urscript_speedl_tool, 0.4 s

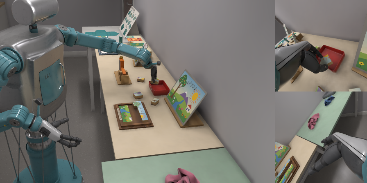R -256 686 928, 63 36 68, 54 42 -73, 96, tips 15 -12 123, 21 106 124, 4 106 125. L 131 732 1553, 20 98 -5, -25 0 -97, 16, tips 15 -26 124, 16 -69 125, 7 -45 63. Base. Camera 842, 1 47 88, 100 -3 0

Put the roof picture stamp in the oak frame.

speedl(in_tool([0.000, 0.000, 0.000, 0.00, 0.00, 0.00]), a=5) # right
rq_move(0) # right
set_thumb([0.000, 0.000, 0.000]) # right
set_index([0.000, 0.000, 0.000]) # right
set_middle([0.000, 0.000, 0.000]) # right
speedl(in_tool([0.000, 0.000, 0.000, 0.00, 0.00, 0.00]), a=5) # left
rq_move(254) # left
set_thumb([0.000, 0.000, 0.000]) # left
set_index([0.000, 0.000, 0.000]) # left
set_middle([0.000, 0.000, 0.000]) # left
set_base([0.020, -0.049, 0.101])
